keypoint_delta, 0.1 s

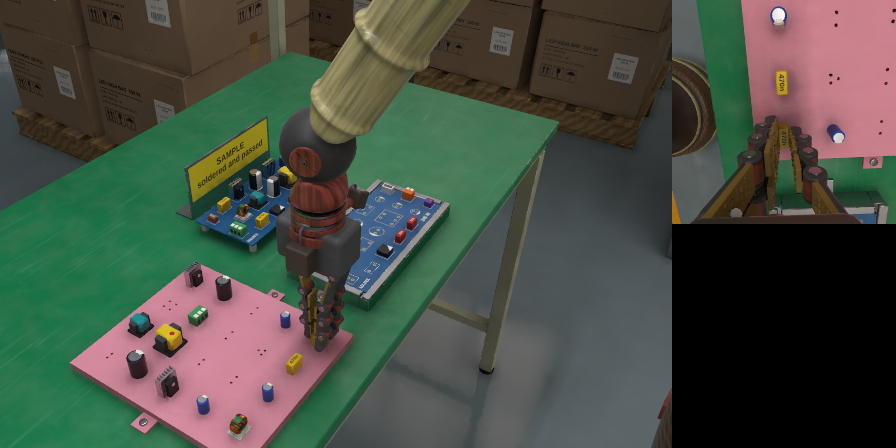R -15 621 605, 0 100 1, -85 0 53, 11. Camera 659, 1 60 80, 100 -1 0

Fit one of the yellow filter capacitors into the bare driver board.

R500492500495500502503500498
